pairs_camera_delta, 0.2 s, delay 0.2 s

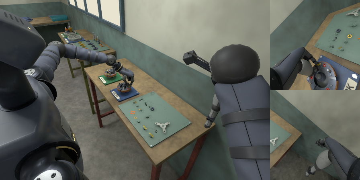R 248 73 431, 0 81 59, 83 -33 45, 96, tips 15 -12 123, 21 106 124, 4 106 125, -13 107 122, -28 104 102. L -40 -37 1067, 7 80 60, -100 8 1, 0, tips 15 -36 124, 16 -54 126, 7 -45 65, -10 -43 57, -21 -41 52. Base. Camera 672, 0 -80 -60

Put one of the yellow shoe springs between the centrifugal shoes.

R: position x=+0 y=+0 z=+0 | L: position x=+0 y=+0 z=+0 grip=+3 thumb thumb_x=+0 thumb_y=+4 thumb_z=+0 index index_x=-1 index_y=-4 index_z=+0 middle middle_x=+0 middle_y=+0 middle_z=+0 ring ring_x=+0 ring_y=+0 ring_z=+0 little little_x=+0 little_y=+0 little_z=+0
